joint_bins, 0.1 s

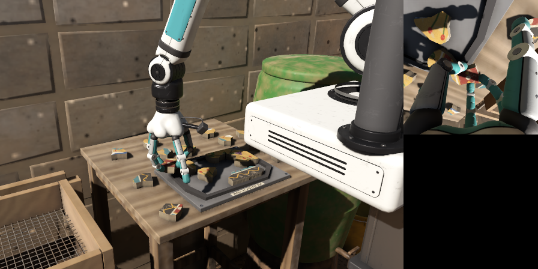R joints -27 38 118 1 23 -39, 459 206 66, 0 0 -100, 42 91 1, 33, tips 0 -25 147, 102 -34 138, 15 20 146, -15 20 146, -102 -33 138. Torso joints 790. Base. Camera -282 618 488, 76 -53 -37, -57 -82 1

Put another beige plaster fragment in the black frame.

127 123 139 123 122 167 29 128 128 128 128 128 128 128 128 128 128 128 128 128 128 128 128 128 128 128
